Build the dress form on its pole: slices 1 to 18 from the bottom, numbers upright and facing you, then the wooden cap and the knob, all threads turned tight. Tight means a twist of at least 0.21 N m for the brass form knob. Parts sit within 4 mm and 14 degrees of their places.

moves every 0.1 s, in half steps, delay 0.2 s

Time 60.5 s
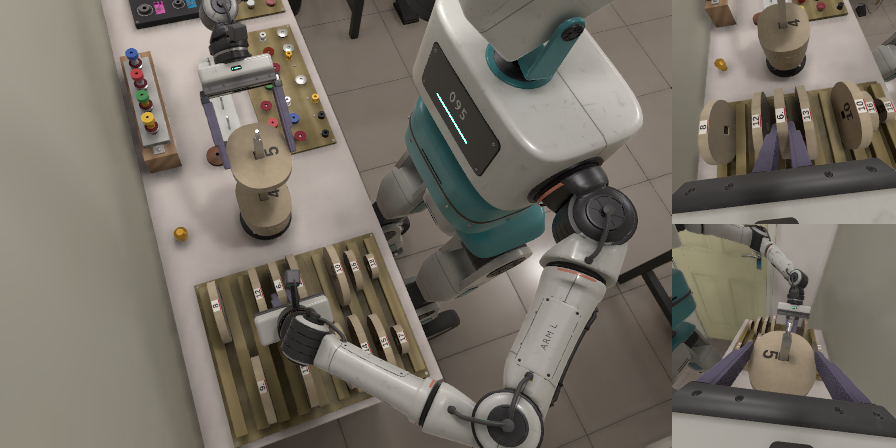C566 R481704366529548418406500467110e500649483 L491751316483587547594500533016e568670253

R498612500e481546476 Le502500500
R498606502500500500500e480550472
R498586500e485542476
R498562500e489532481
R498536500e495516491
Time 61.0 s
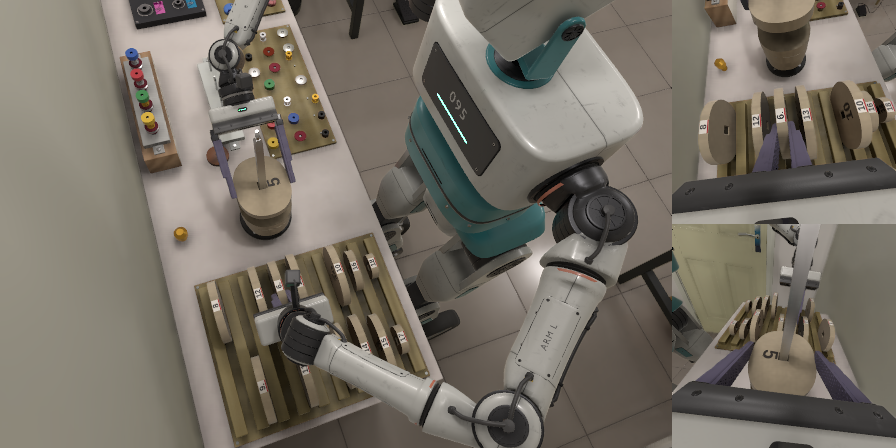C566 R481734366529548417406500467110e495660478 L491751316483587547594500533015e568671253

R498516500500500500518
hold
hold
hold
R500498502 L500496500
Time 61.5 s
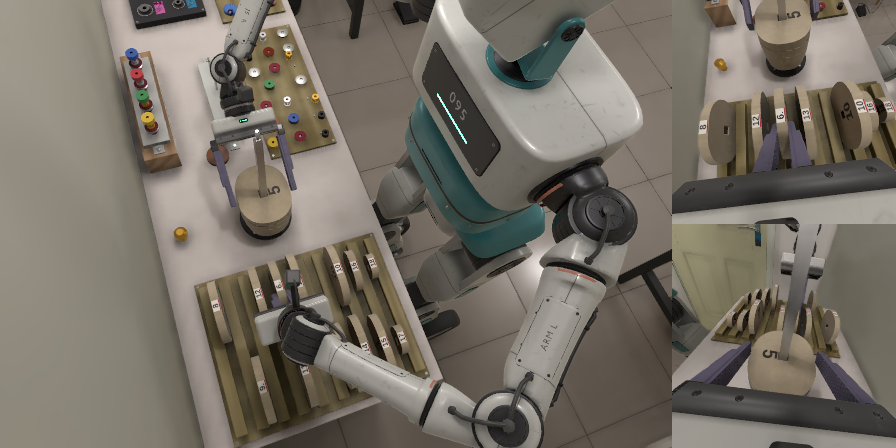C566 R480740366529548417406500467128e493665475 L491751316483587547594500533015e568671253

R498484514 L500480500
R492466527 L500456500
R485442538501502496500 L500426500e507462491
R485422536501506490500 L500404500e505448491
R491414507501510480500 L500394500e505452493
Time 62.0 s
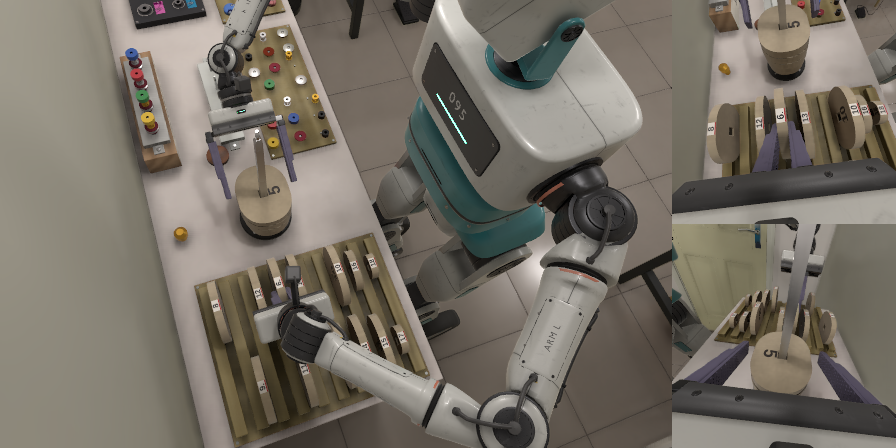C566 R479735370529548417405501467128e495663478 L491744316483587547594500533015e568669252

R499416476502514471500 L500392500e507456493
R500420458504516467500 L498392498500502502500
R502422455504518467500 L496394501501506508500
R502422455502518467500 L490400503498510516500
R504424455502518467500e492470487 L484412504497514525500
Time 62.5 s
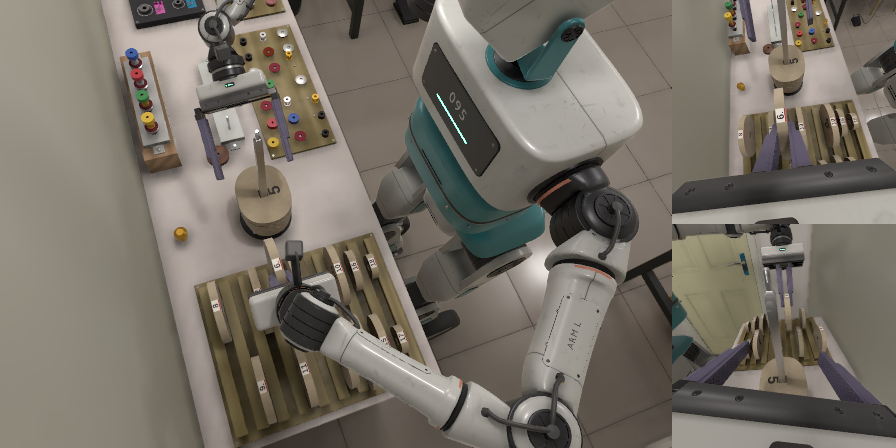C566 R477713368529544415405523479128e498655482 L491715316482586547595502533015e570656251

R502424455504518467500e492466485 L480430503496516531500
R502422455504516467500e492466483 L480444503496518533500
R502424455502516467500e494466485 L480450503498518533500
R500424454502518467500 L480452503498518533500
R500424454502518467500 L480452503496518533500
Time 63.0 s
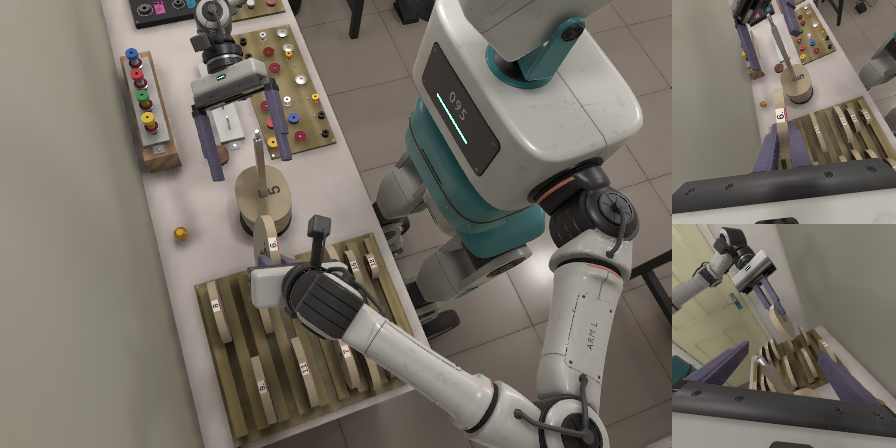C566 R478692355527538411414552496128e496647478 L487695317467582548595527518015e574650249

R501428451502516471500 L480450505496518533500
R499450452501512480500 L480450505496518533500
R496474454501506490500 L482450504496518533500
R496490472499502496500 L483450510496518533500
L485454520498516531500
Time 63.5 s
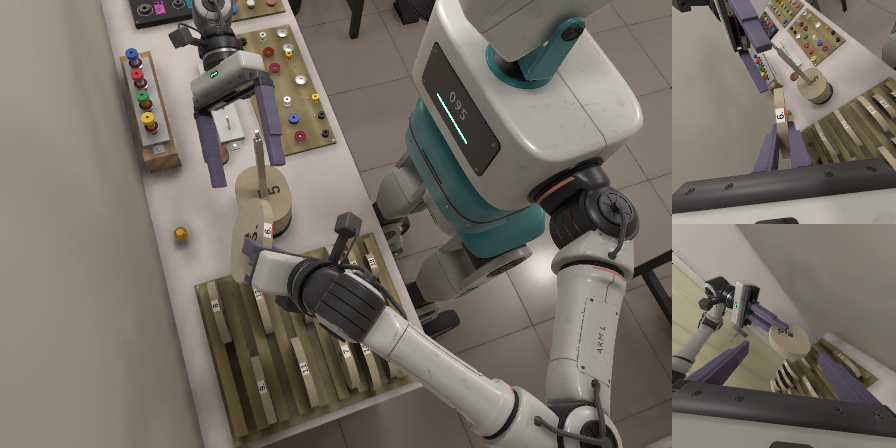C566 R478675343524533409430571508128e494637472 L481681318453571552583555501015e578650248

L493468535499512520500
L500484542499506510500
L500494530
hold
hold
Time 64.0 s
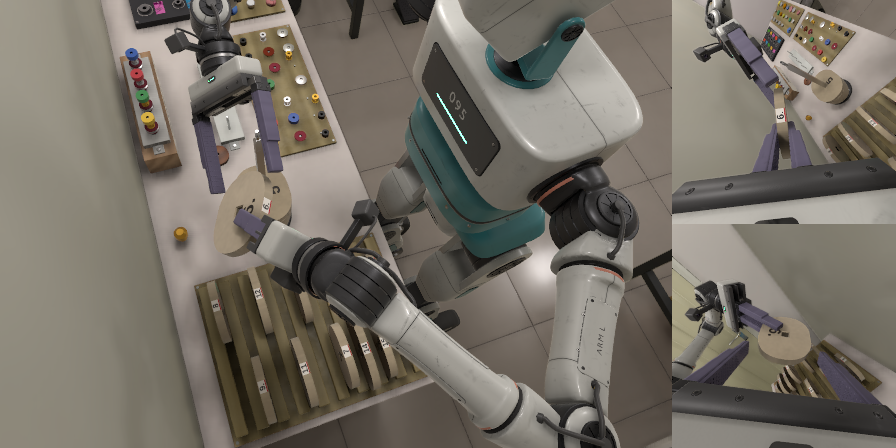C566 R477674340523533409430571508128e492637469 L479673325446562557571570492015e577650248

hold
R498500482
R495500464
R493502452
R493502448498500500500
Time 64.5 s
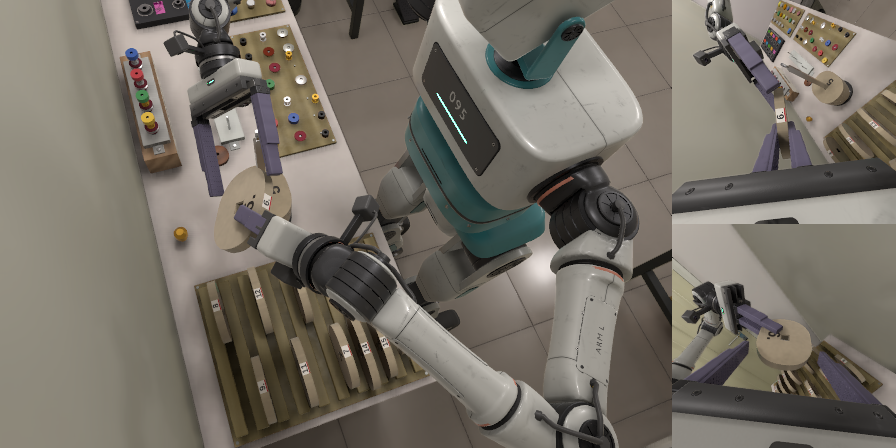C566 R477674338523533409430571508128e492637468 L479673326446562557571570492015e577650248

R493500450e482496456
R495500460
R497500476
hold
hold
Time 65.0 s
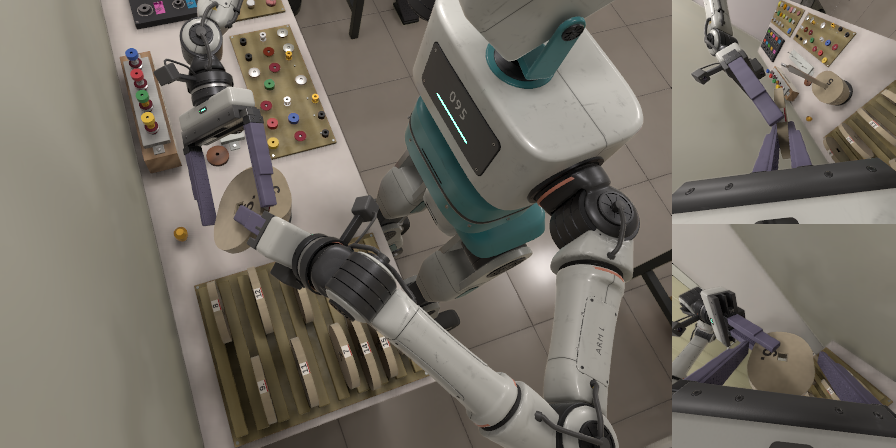C566 R476674326524532408430571507128e487636456 L479673326446562557571570492015e577650248

R500498502500500500477
hold
R500500500
hold
hold
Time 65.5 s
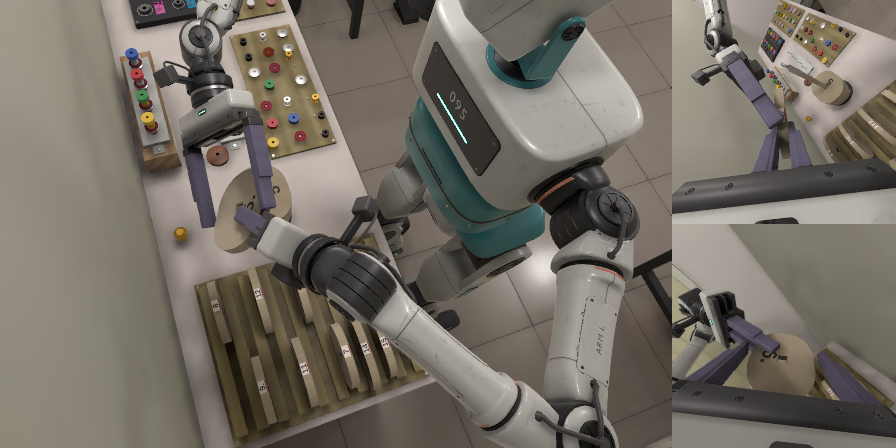C566 R475674325524532408430571507127e486636455 L479673326446562557571570492015e577650248

hold
hold
R498502500500500500495
L502498500500500500510
hold
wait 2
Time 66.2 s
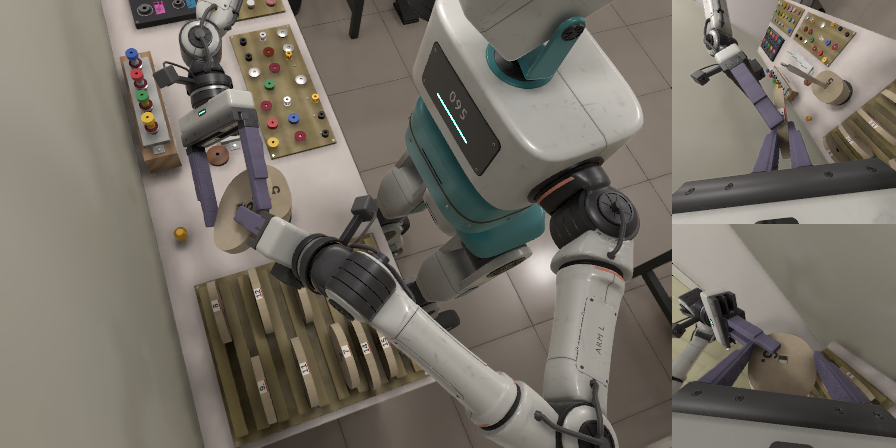C566 R476674325524532408431572507108e486636455 L479673326446562556571570492015e577650248

R500500500
hold
R502498502 L502500498
R502498518500500502500 L510492486
R505498536499500504500 L522482471
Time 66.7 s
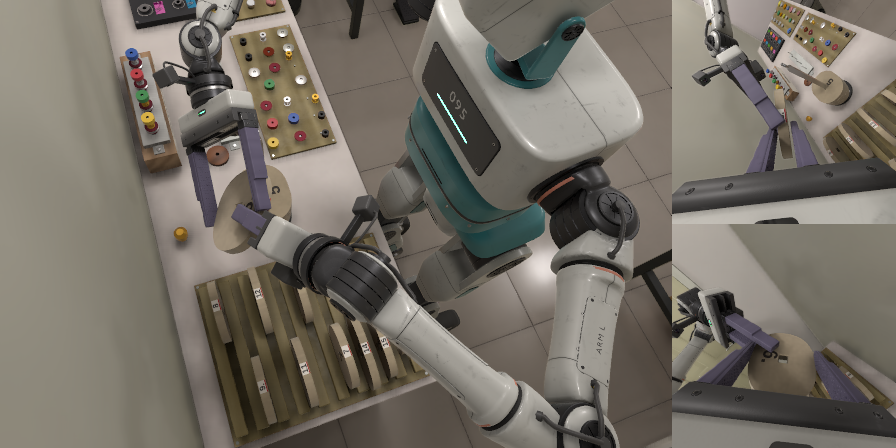C566 R475675325524532408430571507108e486636455 L479672326446562556571570492025e577650248

R507496550498494512500 L540482450499498496500
R508496555499488522500 L554496434499494490500
R507494553498484527500 L556532434495488480500
R507494548498482529500 L555566442494482473500
R504494546498484529500 L551584449494480469500
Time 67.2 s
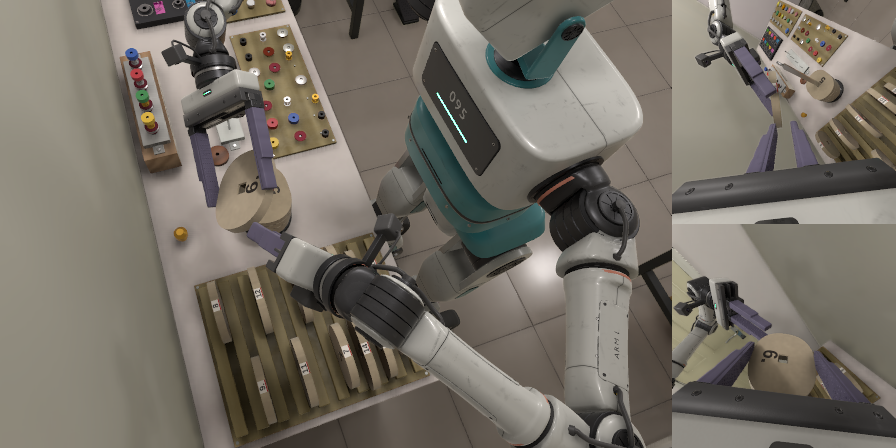C566 R476674335524534409424564504108e490636464 L487670315446564555574567493025e587650245

R504492544498484529500 L551586449494480469500e538506495
R506492544498484529500 L551586449494480469500e536504495
R506494546498484531500 L551584449494480469500
R506494546496484531500 L553584448494482469500
R506494546496484529500 L556584450494482469500
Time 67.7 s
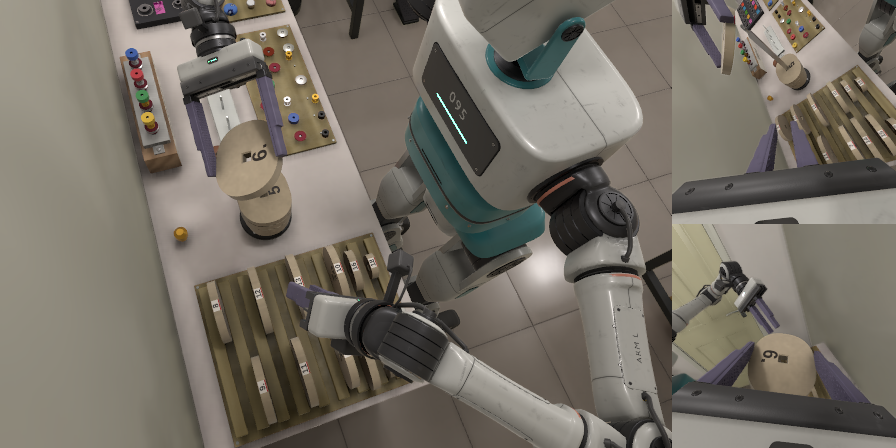C566 R478672348528539412409541489108e494637473 L502691300457580542589545505025e598652243

R504492544498484529500 L554582450494480471500
R504494544498484529500 L553582448492480471500
R506500544498484529500 L553582448492480469500
R503508540498486527500 L552582452494482471500
R502522528498490516500 L543588462494484475500
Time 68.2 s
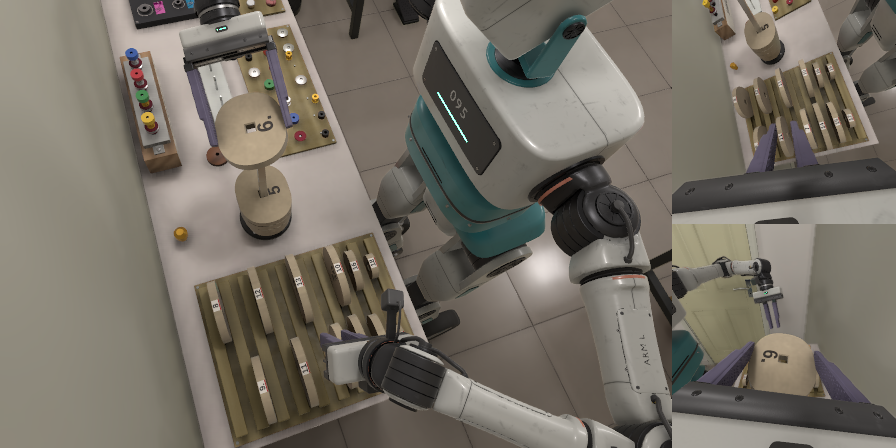C566 R479670360529544415404514475108e500639481 L516713287474591531596520521025e605656243

R502534514499494508500 L533590473495488480500
R501526504 L517576490496492488500
R500508500 L506556499
L500528502
L500508500500500500500
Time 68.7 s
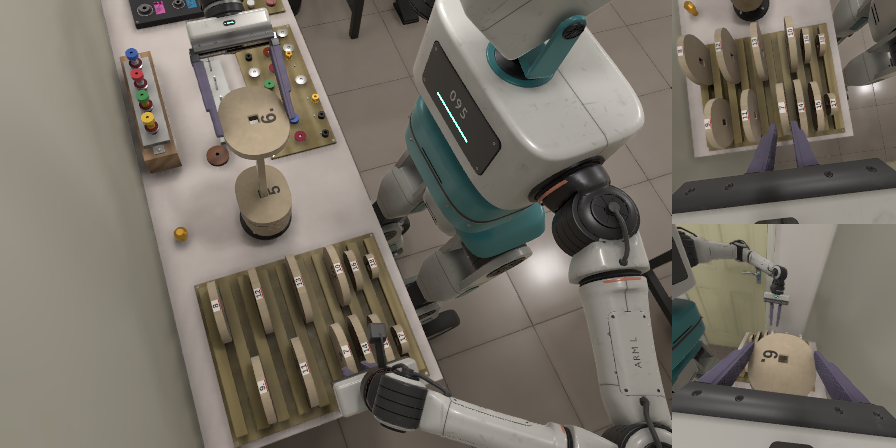C566 R480676367529547417406500467108e503643485 L527736278491596525594501533025e605660243

hold
hold
R503510494 L499514504e494494499
R505522489498500498500e497500494 L497530508e488500502
R503530494 L495540511
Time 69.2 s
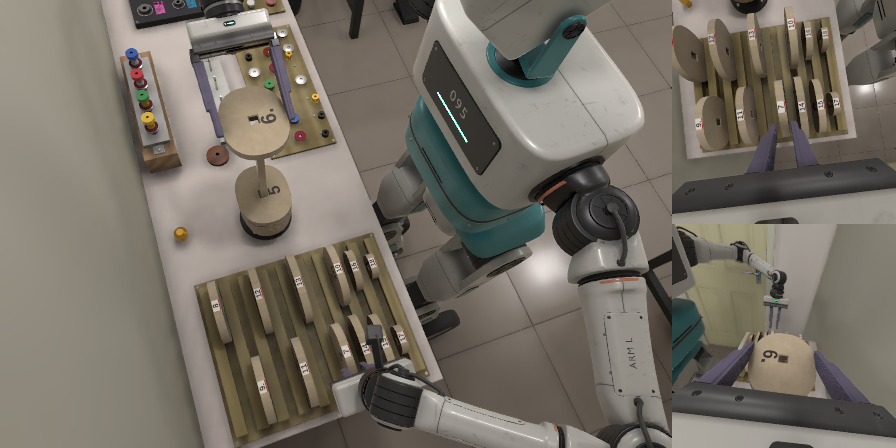C566 R480676366529547417406500467108e502643485 L527741279491596525594500533025e604661243

R502532498 L497542510
R500536500 L497540510
R498538500 L497534510500500500487
R500550500 L499520506
R500566500
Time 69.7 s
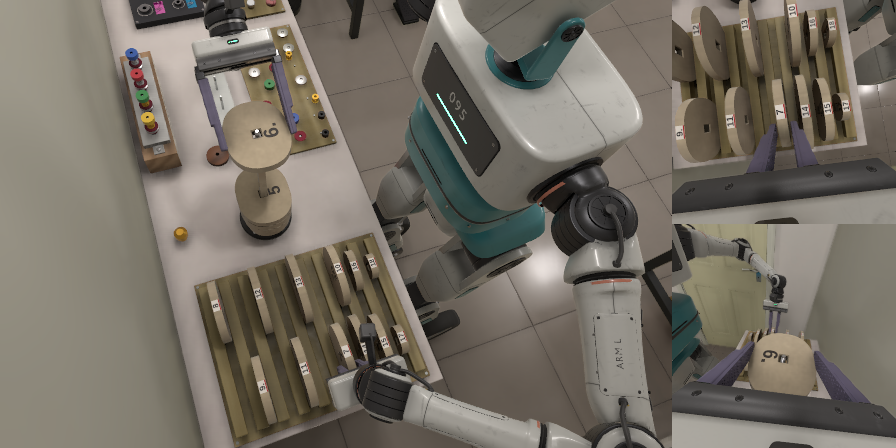C566 R481685365529546416406500467108e502644484 L526751281491596525594500533025e601663243

R498586500e489524493
R498600500e484524486
R498608500e481530482 L498500500500500500495
R498610500e479540479
R498610500e479542479
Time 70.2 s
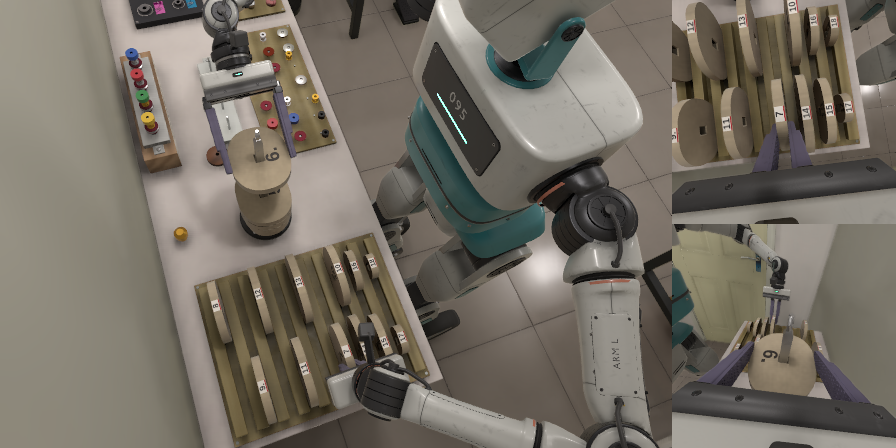C566 R481706365529546416406500467108e499650483 L526752282491596525594500533016e600664243

R498604500e483544476 L500500500
R498584500e487538482
R498562500e490528483
R498536500
R498516500500500500520
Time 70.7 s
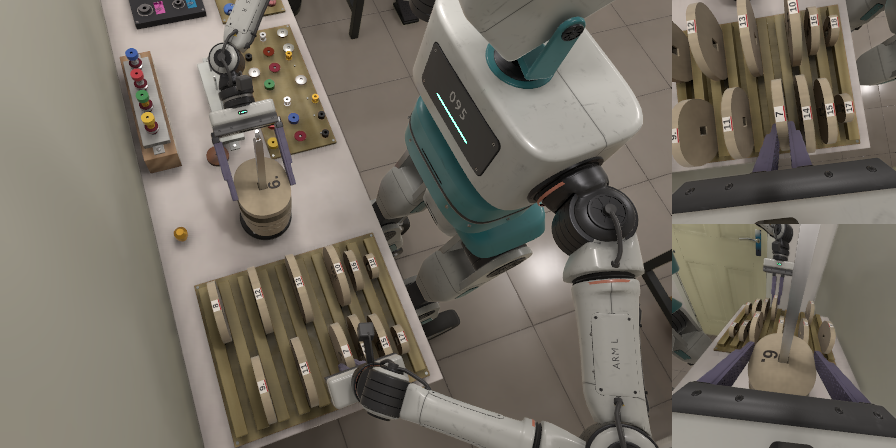C566 R481733365530546416406500467108e494661477 L525752282491596525594500533015e600664243

R498504500
hold
hold
hold
hold
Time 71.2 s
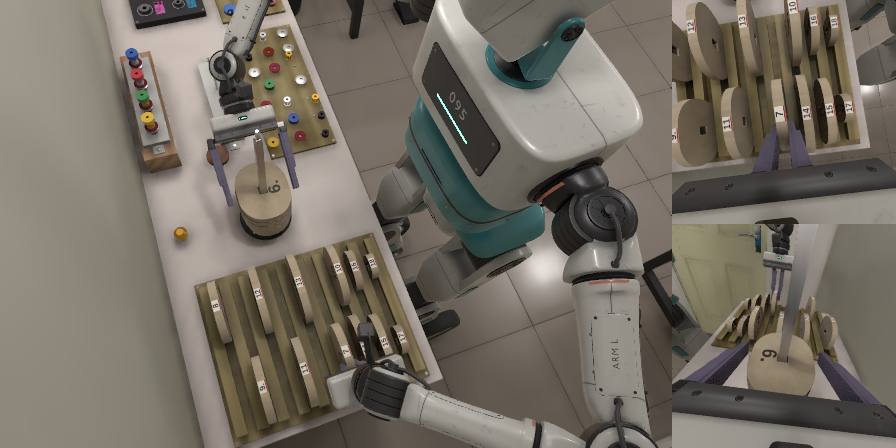C566 R480736365530546416406500467128e493664475 L525752282491596525594500533015e600664243

R500496502 L500496500
R496484515 L500478500
R492468527 L500454500
R487442538501502496500 L500426500
R483422537501506490500 L500402500
R489418510501510480500 L502392500
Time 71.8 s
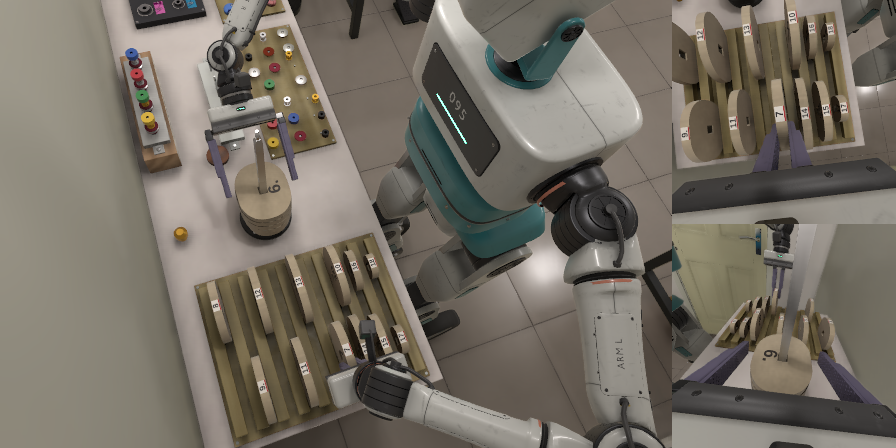C566 R479731369530546416406501467128e495662478 L526745282491596525594500533015e601663243

R497422476504514471500e500470500 L500392502e504486499
R500426460504516467500e495468491 L491394507500504502500e498470500
R500428458504518467500 L480396513499506508500e488460502
R502428457504518467500 L461402528498510518500
R502428457504516467500 L445418540497514525500
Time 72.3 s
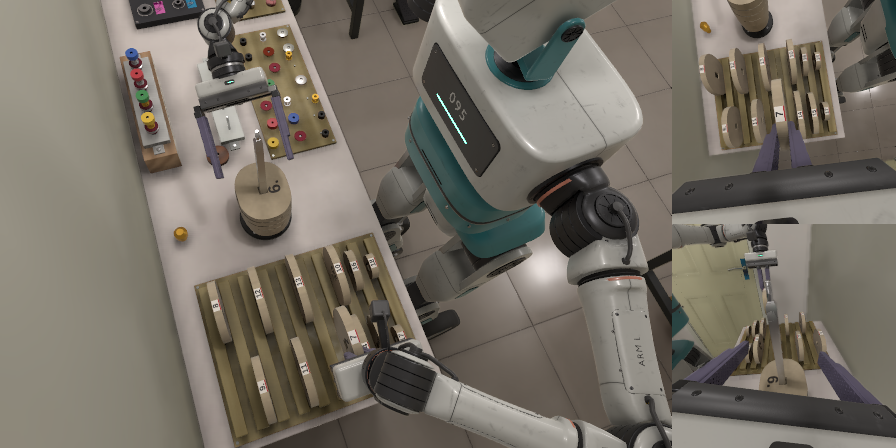C566 R477710367529541414405523479128e498654482 L524716282489596525595503532015e603656243

R502430455502516467500 L432434546498516529500
R500430456502518467500 L426444549498518533500
R500428458504518469500 L426448549497518535500
R500428458504518469500 L428448550497518535500
R500430456504518467500e493460477 L428448550497518535500
